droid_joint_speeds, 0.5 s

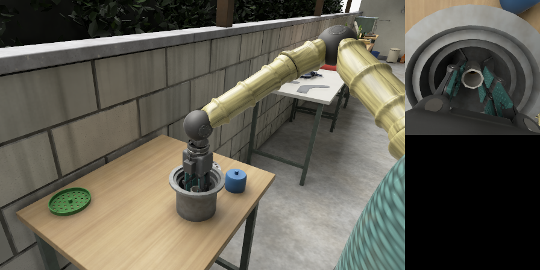R joints 119 39 51 118 -78 -63 152, 645 -138 69, 0 0 -100, -99 -11 0, 38. Torso joints 559. Camera 162 380 622, 60 -67 -44, -73 -68 4

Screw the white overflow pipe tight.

[-0.01, 0.00, 0.01, -0.01, 0.00, -0.01, -0.11, 0.48, 0.001]
